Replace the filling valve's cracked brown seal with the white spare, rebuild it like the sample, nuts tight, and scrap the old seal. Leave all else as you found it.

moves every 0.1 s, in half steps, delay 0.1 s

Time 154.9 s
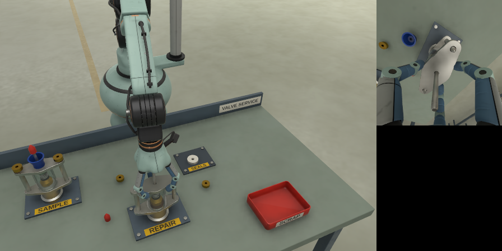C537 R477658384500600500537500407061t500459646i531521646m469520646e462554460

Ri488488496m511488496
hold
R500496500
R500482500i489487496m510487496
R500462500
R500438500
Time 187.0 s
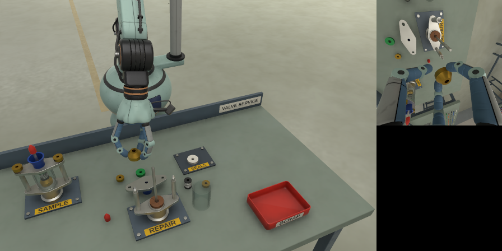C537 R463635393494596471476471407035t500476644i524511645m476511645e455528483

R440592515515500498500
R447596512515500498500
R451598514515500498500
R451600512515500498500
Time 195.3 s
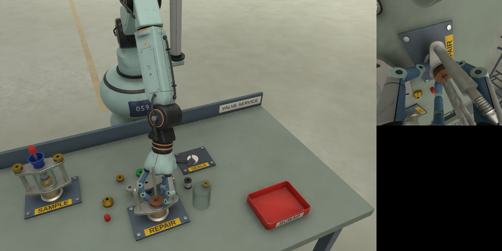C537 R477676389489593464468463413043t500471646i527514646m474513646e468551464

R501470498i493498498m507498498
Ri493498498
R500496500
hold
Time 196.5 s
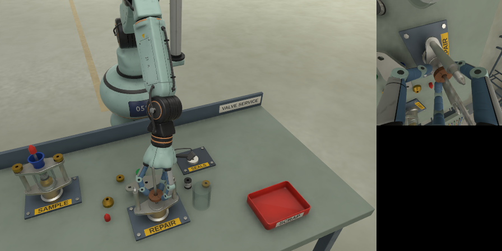C537 R477669389489593464468463413040t500475644i527513646m473513646e467546467

R499422502
R500418500
R500418500
R499418502
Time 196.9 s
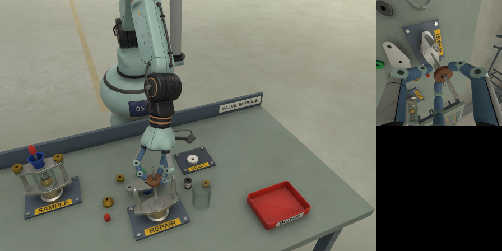C537 R477652389489593464468463413040t500475644i527513646m473513646e464537475

R506422502
R531434502503502497500
R561452504504504493500
R583482506503504490500
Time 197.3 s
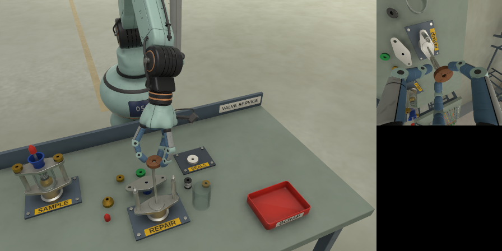C537 R480635389490593465467464413040t500475644i527513646m473513646e463531482

R598506506503504490500
R602524507505506489500
R600534506505506489500
R598540506503504488500
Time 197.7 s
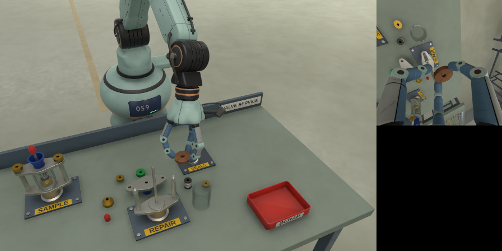C537 R500635391495595468461468413040t500475644i527513646m473513646e470534480

R595542507503504488500
R593542507503504488500
R593542507505504489500
R594542505505504489500
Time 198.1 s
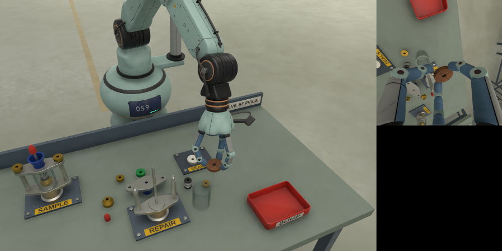C537 R521644392502596470456474414040t500475644i527513646m473513646e480543476

R593542507505504489500
R593542507503504488500
R595544507503506488500
R595544507505504489500
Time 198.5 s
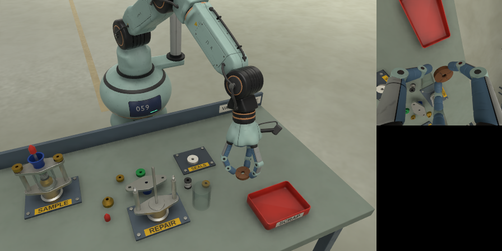C537 R542653393508596474451481415040t500475644i527513646m473513646e490554472

R593544507505504489500
R586550505505504489500
R578560504505504489500
R551562503505504491500
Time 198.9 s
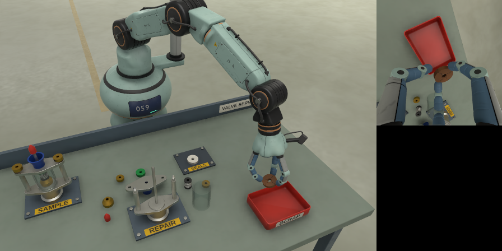C537 R562663395514596477447488416040t500475644i527513646m473513646e501571470

R523554500502502492500
R506530500
R500510500
hold
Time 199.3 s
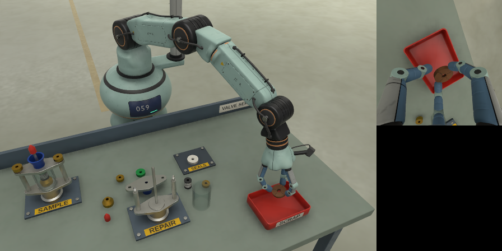C537 R570674395518596479444493417040t500475644i527513646m473513646e504582468

hold
hold
hold
R506520500
R513540499
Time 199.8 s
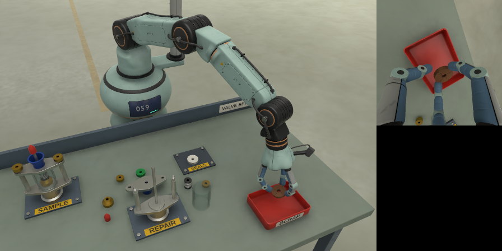C537 R570674395518596479444493417040t500475644i527513646m473513646e504582468

R511556499
R502556499
R498542499
R500524500
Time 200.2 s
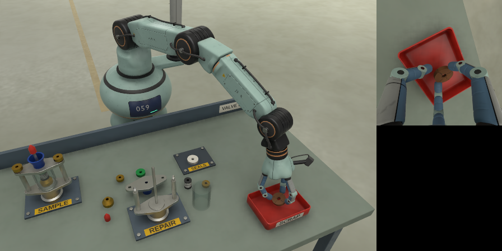C537 R571685395518596479444493417040t500475644i527513646m473513646e506591467

R500510500t500497501i496500499m504500499
Rt500492502i501503500m499504500
Rt500488502i505505501m495506501
R500500500i505505501m495505501
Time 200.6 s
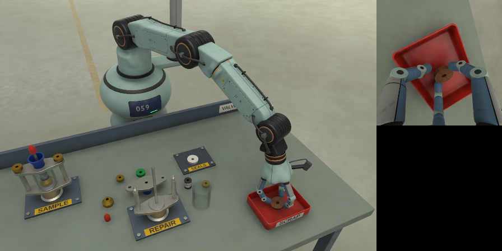C537 R571688395518596479444493417043t500472645i527514646m473514646e506593467

Ri504504501m496503501
Ri502502500m498501500
hold
hold
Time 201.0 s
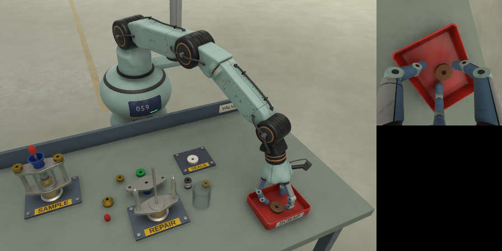C537 R571688395518596479444493417058t500463647i532519647m468519647e506593467

hold
R500476500
R500452500
R499442502
R499450502
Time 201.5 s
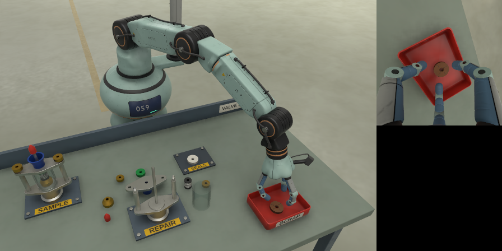C537 R571682395519596479444493417059t500463647i532519647m468519647e506589468

R500470500
hold
hold
hold
hold
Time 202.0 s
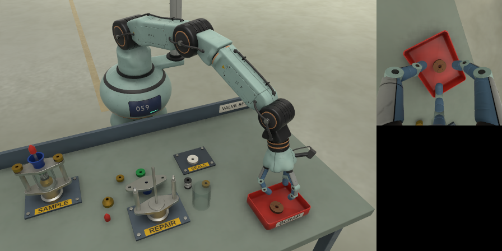C537 R571676395518596479444493417059t500463647i532519647m468519647e505584468

Rt500493502i505503502m494503502
Rt500479504i518510504m482510504
Rt500467503i530517502m470518502
Rt500464498i532518498m468519498
Ri522513496m478513496
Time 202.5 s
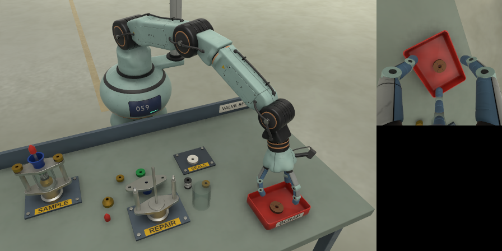C537 R571676395518596479444493417111t500436651i555532651m445532651e505584468

Rt500487497
Rt500495498
Rt500498499
R498496501t500506500i496498500m504498500
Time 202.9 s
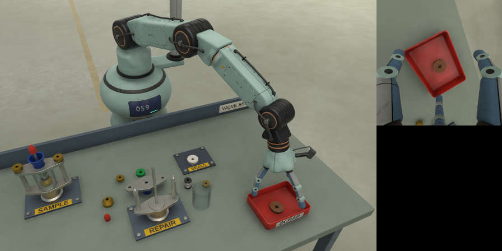C537 R571676395518596479444493417142t500418647i570541647m430541647e505584468

R490478508501498502500t500507500
R477464517503494505500i497498500m504498500
R461468529503492505500t500503500i497498500m503498500
R450484540505494505500t500503500i497498500m503498500
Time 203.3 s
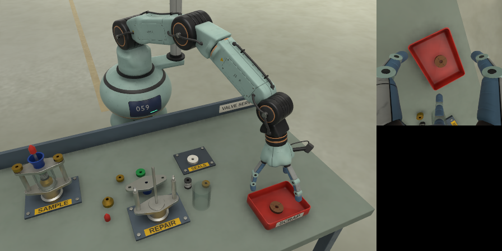C537 R568671398517597481447492415136t500425647i566539647m434538647e504579469

R444494545505494505500m503498500
R442498546504494507500t500508499i493496499m507496499
R442500546504492507500t500502499i497498499m503498499
R444500547505492505500t500507500i493496500m503498500
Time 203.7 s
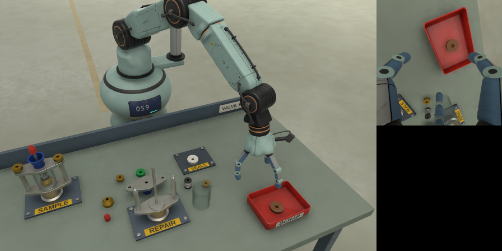C537 R555670408514598484452493413122t500431647i560535647m441534647e498563472

R442500546505494505500t500501500m504498500
R442500544505494505500t500507500i496497500
R442500544504492507500t500504500i496498500m504498500
R442500544504492507500t500508500i497498500m504497500
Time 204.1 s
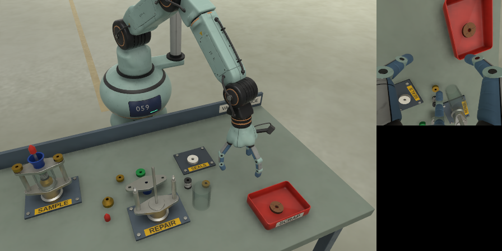C537 R543670418511599487457493410112t500436646i555532647m445532647e493553476

R442500546505494505500t500501500i496498500m504497500
R442500546507494506500t500506500i496498500m504497500
R442500544507492506500t500501500i496498500m504498500
R442502544505492505500t500507500i496498500m504498500
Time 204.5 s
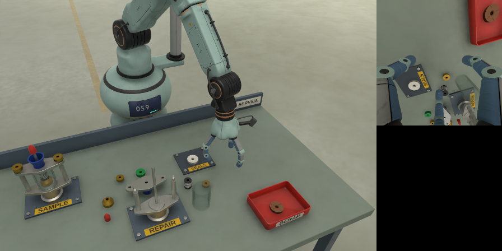C537 R530670428508599491462495408101t500442646i551529647m449529647e488544479

R442500546505494505500t500502500i496497500m504498500
R442500546507494506500t500507500i496497500m504498500
R442502546507492506500t500506500i496497500m504498500
R442504544505492505500t500507500i496498500m504498500
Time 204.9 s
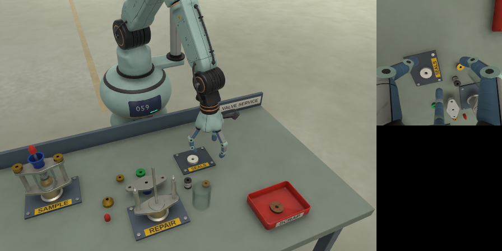C537 R517670439505600495467497406091t500447646i546526647m453527647e483538483

R448516540505492505500t500502500i496498500m504497500
R453532537505494505500t500503500i496498500m504497500
R471546523505494505500m503498500
R484550512505494505500t500506499i493496499m507496499
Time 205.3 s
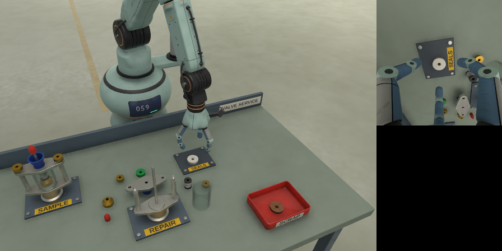C537 R506675447502600499472499404080t500452646i542524647m458524647e480536483

R495534503t500502500i497498500m503499500
Rt500499500i501500500m500501500
R500500500i502501500m498501500
Ri502501500
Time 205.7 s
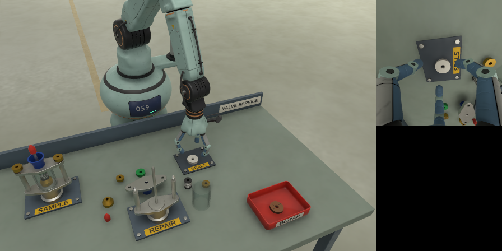C537 R505680448500600500474500403075t500454646i539522647m461523646e482540480

Rm499500500
hold
hold
R499512502t500505498i496498497m504498497
R497524503
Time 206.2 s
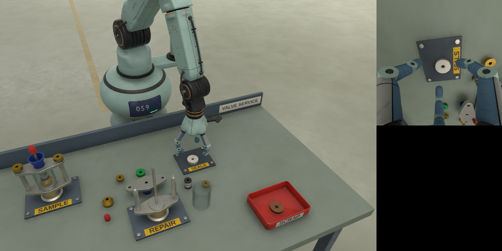C537 R505681448500600500474500403077t500454646i540523646m460523646e482540480

R497530503i497499499m503498499
R499528504t500504499i495497499m505497499
R499524502t500503497i496498495m505497495
R499518502t500504494m504498494
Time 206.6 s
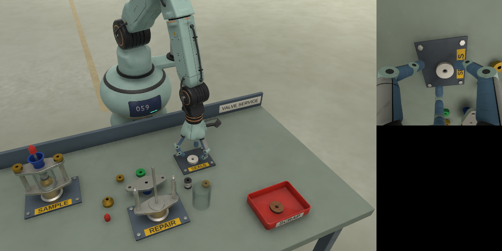C537 R505687449500600500474500403064t500460644i534520644m466520644e484544477

R500516500t500503495i498499495m502499495
R500516500t500502499i499499500m501500500
R500514500t500504500i495497499m505497499
R500514500t500501498i500500498m500500499
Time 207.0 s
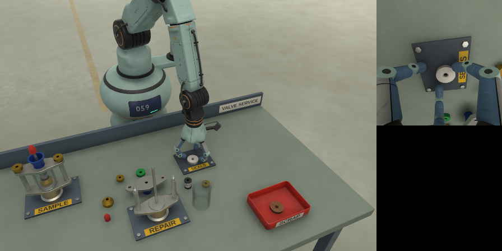C537 R505690449500600500474500403056t500463639i531518639m469518639e485546475

Rt500500501i498499498m502499498
Rt500498500i502501499m497501499
Rt500499499m498501500
hold
R500502500
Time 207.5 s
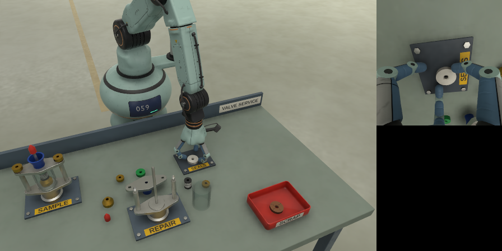C537 R505692449500600500474500403055t500464638i530518637m469517637e486548475

R500504500
R500506500
R500508500
R500500500
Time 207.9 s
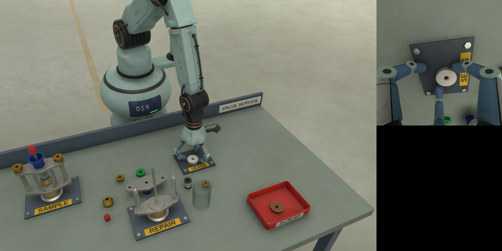C537 R505693449500600500474500403056t500464637i531518637m469518637e486548474

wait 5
Rt500501500i499500499m501500499
R500502500t500503498i499500500m501500500
R500506500t500504498i496498499m504498499
R500508500t500505498i494496498m506496498
R500508500t500504499
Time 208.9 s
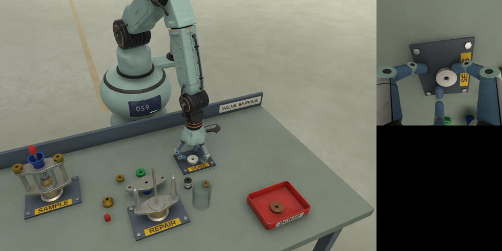C537 R505693449500600500474500403053t500466636i530517637m470517637e486549474

R500508500500498500500
Ri496498499m504498499
Rt500501499i496499498
Rm504499499
